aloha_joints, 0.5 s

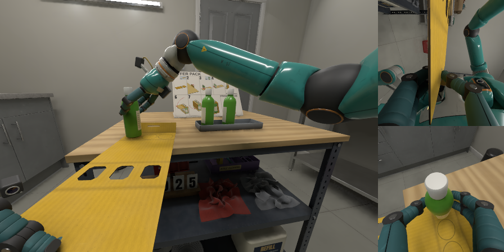R joints 91 25 -40 86 -112 67 -101, 577 159 870, 19 72 -66, 97 -25 1, 41, tips 0 -32 145, 12 25 146, -12 27 147. L joints 23 86 -40 129 -10 39 -130, 269 129 780, -3 -99 -14, -1 -14 99, 0, tips 0 7 145, 12 -7 146, -12 -7 146. Torso joints 352. Base. Head -2 15. Camera 184 -3 921, 97 -3 -26, -4 -100 0
[0.398, 1.509, -0.691, 2.246, -0.180, 0.675, -2.270, 0.00, 0.000, 0.007, 0.145, 0.012, -0.007, 0.146, -0.012, -0.007, 0.146, 1.592, 0.429, -0.690, 1.494, -1.954, 1.167, -1.771, 0.32, 0.000, -0.032, 0.145, 0.012, 0.025, 0.146, -0.012, 0.027, 0.147, 0.352, 0.000, 0.000, 0.000, -0.036, 0.263]

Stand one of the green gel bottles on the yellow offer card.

[0.398, 1.509, -0.692, 2.246, -0.180, 0.675, -2.269, 0.00, 0.000, -0.010, 0.137, 0.012, 0.009, 0.138, -0.012, 0.011, 0.136, 1.585, 0.431, -0.691, 1.494, -1.953, 1.162, -1.777, 0.36, 0.000, -0.035, 0.145, 0.012, 0.027, 0.146, -0.012, 0.029, 0.147, 0.352, 0.000, 0.000, 0.000, -0.038, 0.263]
